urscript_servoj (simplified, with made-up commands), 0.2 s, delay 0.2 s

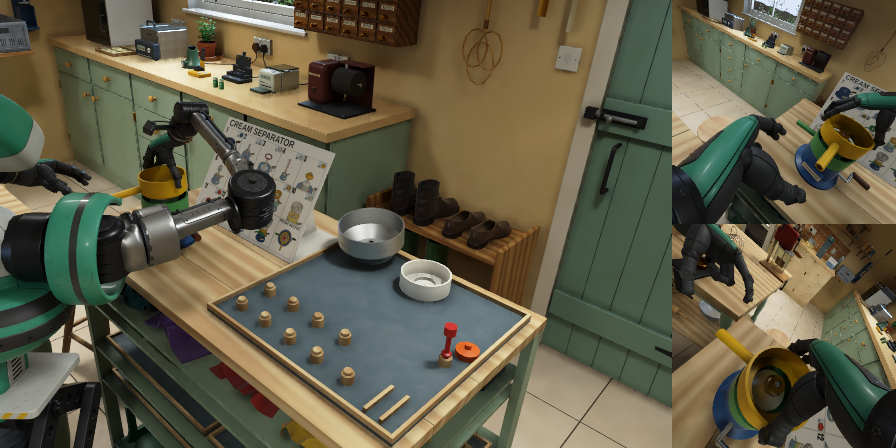R joints 107 60 -78 96 104 -69 -10, 559 -201 176, -1 5 -100, 68 74 3, 96, tips 15 -20 118, 21 113 120, 4 109 124, -12 104 123, -28 103 103. L joints 56 39 -38 129 47 -67 91, 494 -13 172, 7 -81 -58, -100 -10 1, 86, tips 15 4 124, 24 -97 125, 6 -97 126, -10 -41 66, -22 -39 60. Torso joints 193. Base. Camera -787 -567 738, 89 -6 -45, -4 -100 5
right: servoj([1.8611, 1.0515, -1.3603, 1.6707, 1.8197, -1.2060, -0.1826])
right: rq_move(0)
right: set_thumb([0.015, -0.020, 0.118])
right: set_index([0.021, 0.113, 0.120])
right: set_middle([0.004, 0.109, 0.124])
right: set_ring([-0.012, 0.104, 0.123])
right: set_little([-0.028, 0.103, 0.103])
left: servoj([0.9793, 0.6862, -0.6692, 2.2554, 0.8180, -1.1688, 1.5952])
left: rq_move(26)
left: set_thumb([0.015, 0.004, 0.124])
left: set_index([0.024, -0.097, 0.125])
left: set_middle([0.006, -0.097, 0.126])
left: set_ring([-0.010, -0.041, 0.066])
left: set_little([-0.022, -0.039, 0.060])
set_torso([0.193])
set_base([0.000, 0.000, 0.0000])

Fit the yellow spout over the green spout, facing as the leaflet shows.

right: servoj([1.8204, 1.0722, -1.3621, 1.6919, 1.8147, -1.1610, -0.1947])
right: set_thumb([0.015, -0.016, 0.119])
right: set_index([0.021, 0.110, 0.122])
right: set_middle([0.004, 0.107, 0.124])
right: set_ring([-0.012, 0.102, 0.122])
left: set_thumb([0.015, 0.005, 0.124])
left: set_middle([0.006, -0.098, 0.126])
left: set_little([-0.021, -0.039, 0.060])
set_base([0.000, 0.000, 0.0002])
